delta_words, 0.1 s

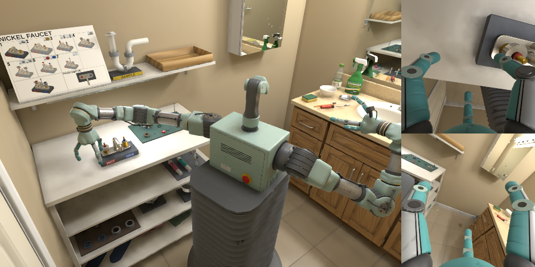R 628 567 1034, -52 9 85, 85 4 52, 142, tips 0 -82 147, 71 41 147, -71 41 147. L -526 777 1033, 0 100 0, 26 0 97, 112, tips 0 62 147, 57 -33 147, -56 -33 147. Base. Camera 861, -1 54 84, 100 1 0

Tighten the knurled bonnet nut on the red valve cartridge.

R right 0 L left 8 down 1 away 17 tipaway 0 open 4t500505499i500500500m499500500 B500500500
